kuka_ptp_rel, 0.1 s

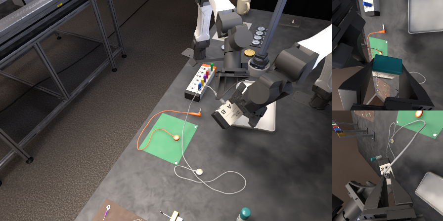R joints 50 11 92 30 102 -86, 438 22 209, 63 41 -66, -48 -47 -74, 12. L joints 17 19 75 64 61 24, 413 88 185, 18 -57 -81, 3 82 -57, 65. Camera 943 268 792, -46 -46 -76, -63 77 -8

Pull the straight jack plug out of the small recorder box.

R: PTP_REL {A1 0.00, A2 0.00, A3 0.00, A4 0.16, A5 0.03, A6 0.04}
R: GRIP(1.6)
L: PTP_REL {A1 -0.27, A2 0.00, A3 0.41, A4 0.00, A5 0.05, A6 -0.22}
L: GRIP(54.7)
